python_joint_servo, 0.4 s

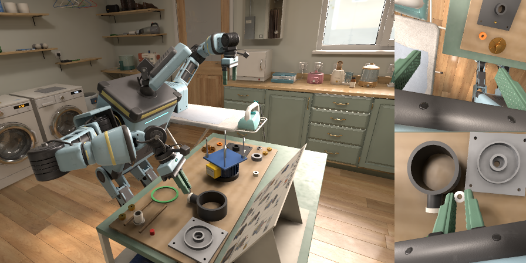R joints 137 66 -97 119 83 -73 -140, 528 -293 136, 44 12 -89, 27 -96 1, 14. L joints 26 131 31 98 135 -103 27, 388 380 361, 0 0 -100, 0 -100 0, 110. Torso joints 361. Base. Camera 931 -845 633, -49 78 -39, 86 52 -5
right.servo_j([2.394, 1.151, -1.695, 2.081, 1.441, -1.269, -2.449])
right.gripper.move(0.014)
left.servo_j([0.456, 2.286, 0.537, 1.711, 2.361, -1.800, 0.466])
left.gripper.move(0.110)
torso.move(0.361)
base.move(0.000, 0.000, 0.000)

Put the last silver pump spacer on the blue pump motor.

right.servo_j([2.447, 0.900, -1.624, 1.987, 1.556, -1.304, -2.453])
right.gripper.move(0.006)
left.servo_j([0.457, 2.285, 0.537, 1.710, 2.361, -1.801, 0.466])
torso.move(0.360)
